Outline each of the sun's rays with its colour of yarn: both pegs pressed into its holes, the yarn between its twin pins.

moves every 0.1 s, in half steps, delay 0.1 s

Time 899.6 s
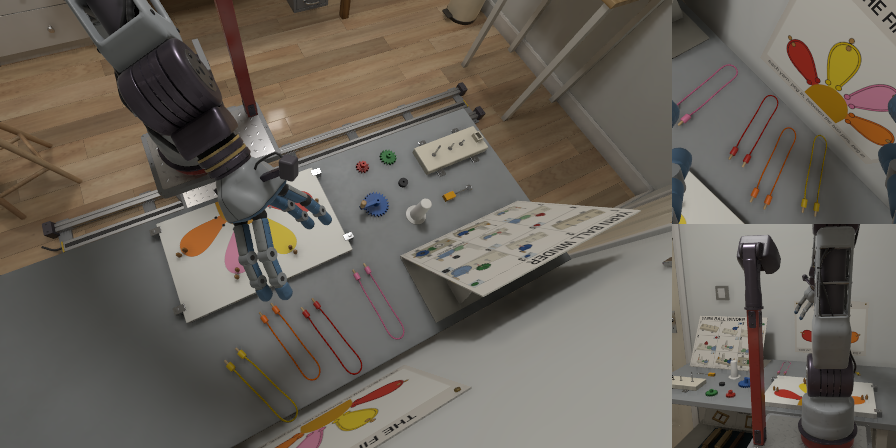C569 R494609279554564445464459416126t518426647i518574647m482574647r482426647e407536385

hold
B500502500
B500509500
B500518500
B500529500
B500538500
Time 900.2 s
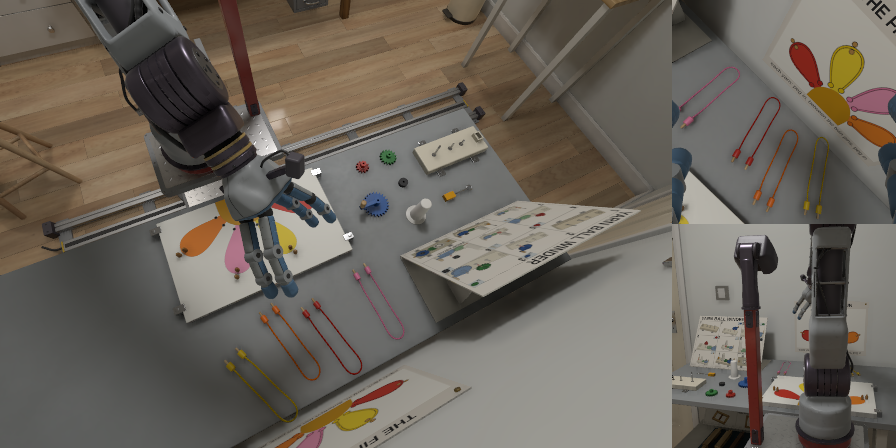C569 R497609281554564445464459416126t518426647i518574647m482574647r482426647e410536387

B500546500
B500553499
B500559499
B500565499
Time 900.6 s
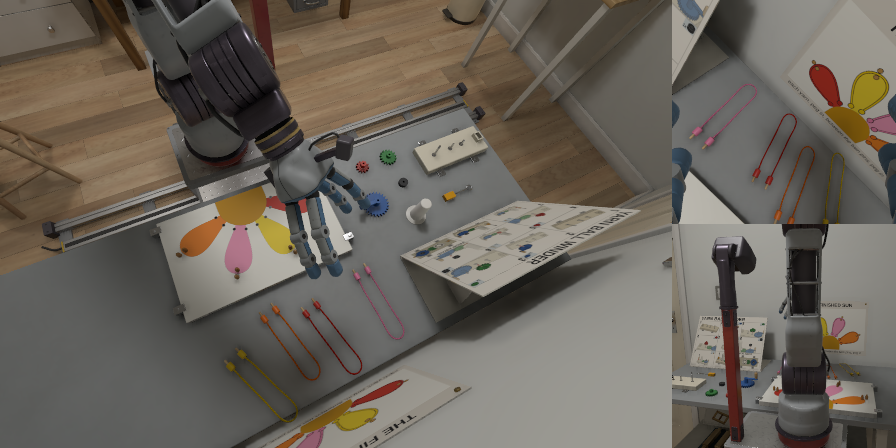C569 R513609288554564445464459416126t518426647i518574647m482574647r482426647e426536394

B500569500
B500572500
B500574500
B500574499
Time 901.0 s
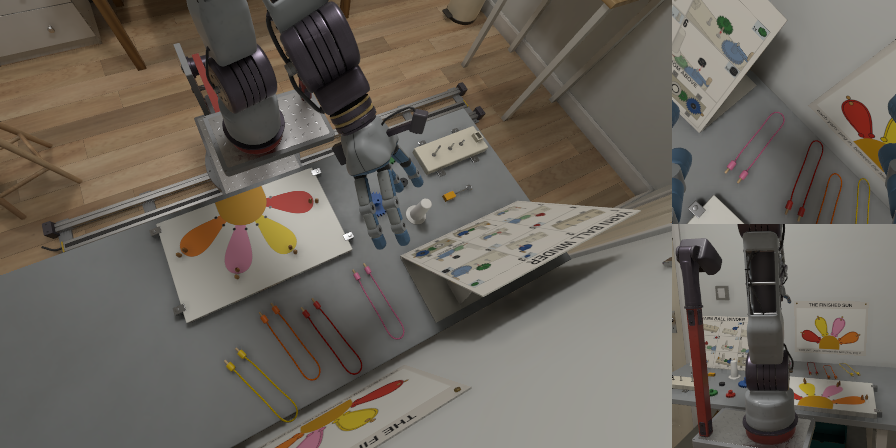C569 R538609300554564445464459417126t518426647i518574647m482574647r482426647e451536406

B500573499
B500571499
B499568500
B499564500
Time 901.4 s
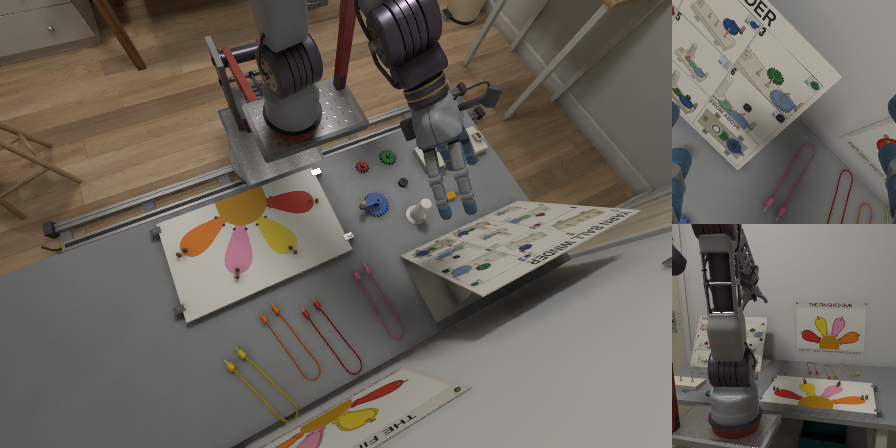C569 R564609312554564445463459417126t518426647i518574647m482574647r482426647e478536419

B500558500
B500552499
B500544499
B500536500
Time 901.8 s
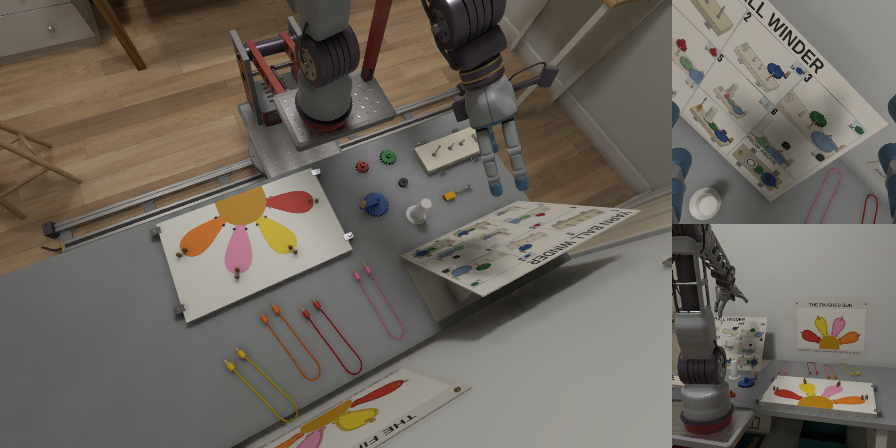C569 R586609323554564445463459417126t518426647i518574647m482574647r482426647e499536429

B500526500
B500517500
B500508500
hold
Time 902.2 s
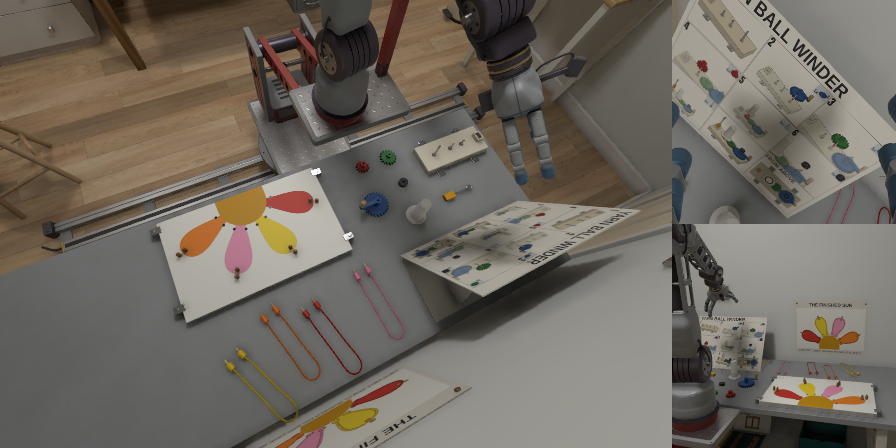C569 R597609328554564445463459417126t518426647i518574647m482574647r482426647e510536434

hold
hold
hold
hold
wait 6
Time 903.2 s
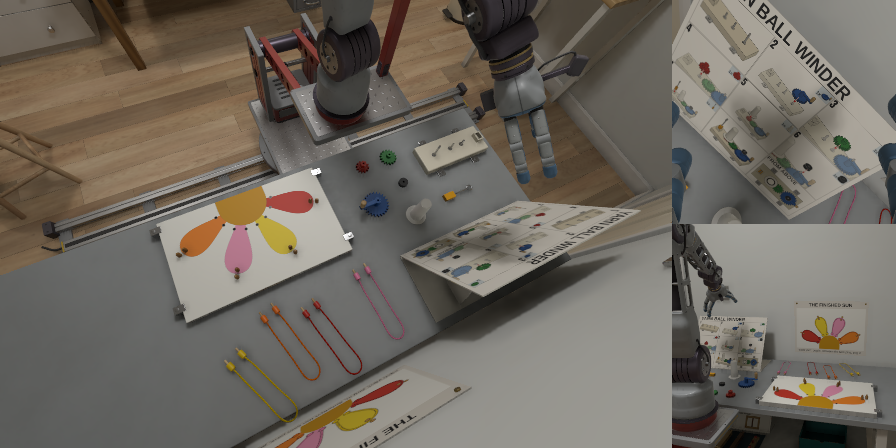C569 R597609328554564445463459417126t518426647i518574647m482574647r482426647e511536434

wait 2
R483510488503498503500t500501500i500499500m500499500r500501500
R466520474506496504500t500505500i500495500m500495500r500505500
R448532458510494507500t500508500i500492500m500492500r500508500
R434540449511492510500t500510500i500490500m500490500r500510500
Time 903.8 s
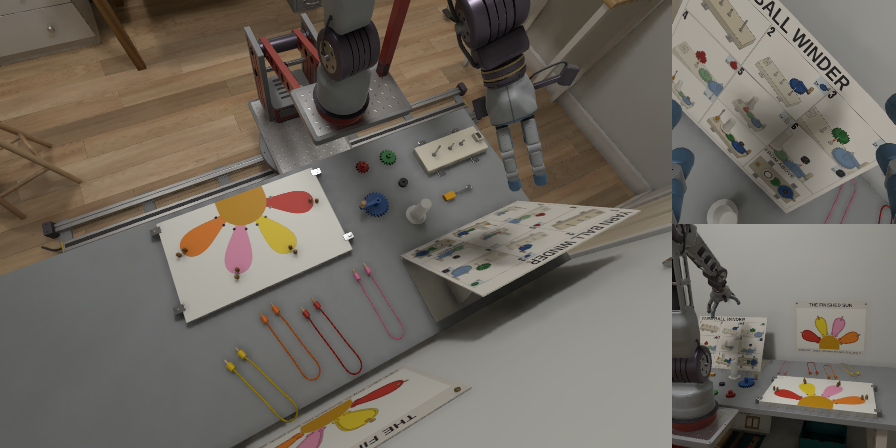C569 R593611325554566448466461415125t518429647i518570647m482570647r482430647e512536434

R423546439514490511500t500510500i500490500m500490500r500510500
R420546436514490511500t500508500i500489500m500489500r500511500
R420542436515492513500t500506500i500489500m500489500r500511500
R418542437513492514500t500505500i500489500m500489500r500511500
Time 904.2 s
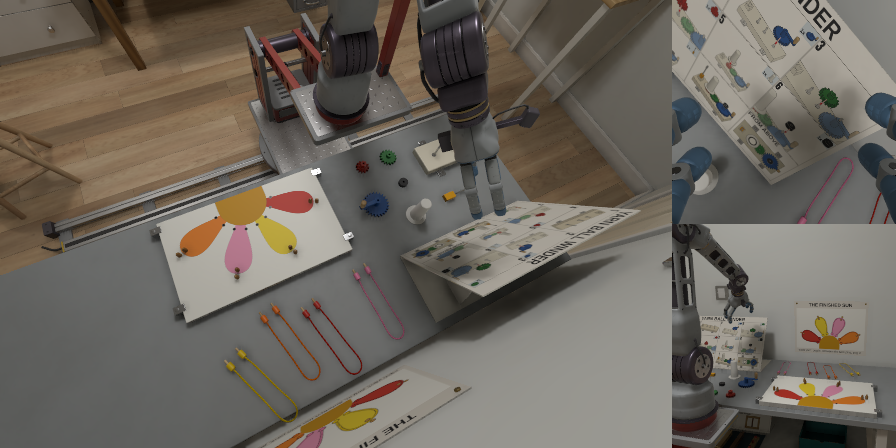C569 R577621313552575458474467409101t518441647i518558647m482558647r482442647e519535424

R418540437513492514500t500506500i500489500m500489500r500511500
R418542437513492514500t500507500i500489497m500489497r500511497
R418540437513492514500t500508499i500489492m500489492r500511492
R417540435513492514500t500508499i500489488m500489488r500511488
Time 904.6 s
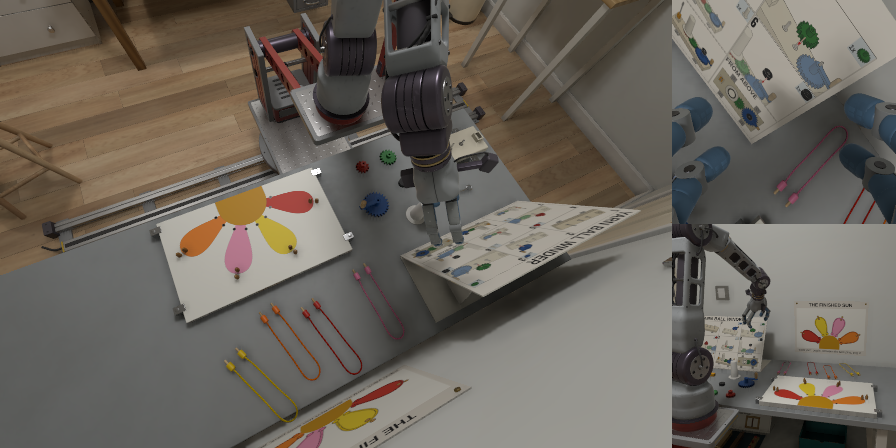C569 R560629301547583469483474405079t518449647i518544646m482544646r482456646e521536408

R417540435511494515500t500509496i500490486m500490486r500510486
R418540437511494515500t500509493i500490490m500490490r500510490
R418540437511494515500t500509490i500490495m500490495r500510495
R418540437511496515500t500509488i500496499m500496499r500504499
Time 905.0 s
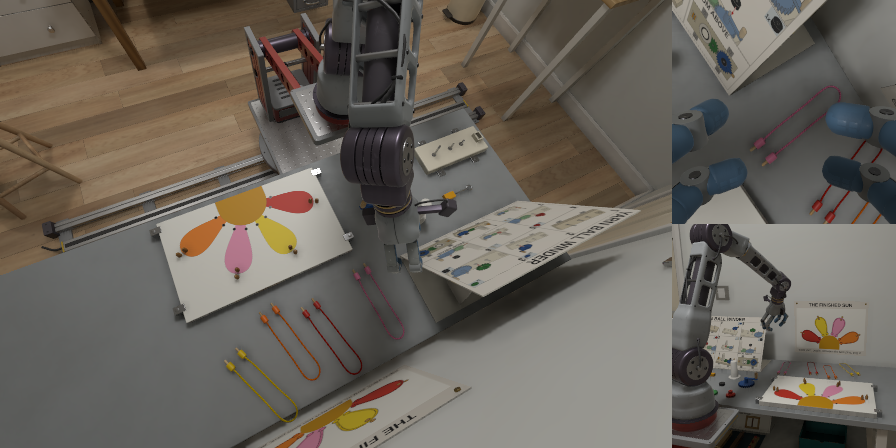C569 R543637288540589479490481402054t518460642i518530631m482530631r482470631e519540390

R420540436510502513500t500510491i500496500m500496500r500504500
R420542438510508511500t500509495i500497500m500497500r500503500
R421546435510516508500t500507498
R421546435509524505500t500500502i500497499m500497499r500503499
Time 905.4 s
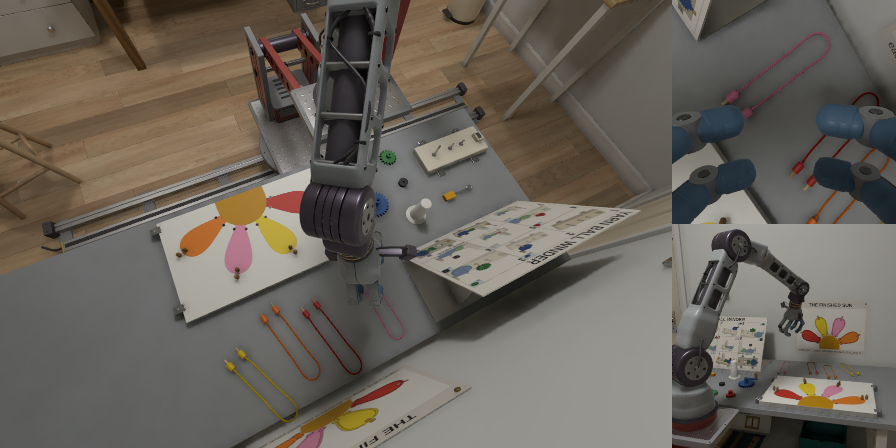C569 R526646275532593485489488401037t518472631i518525631m482525631r482475631e515548373

R424548436508532503500t500502500i500488495m500488495r500512495
R422546437507536501500t500503499i500499500m500499500r500501500
R422548437507538501500i500502501m500502501r500498501
R422548437509538500500
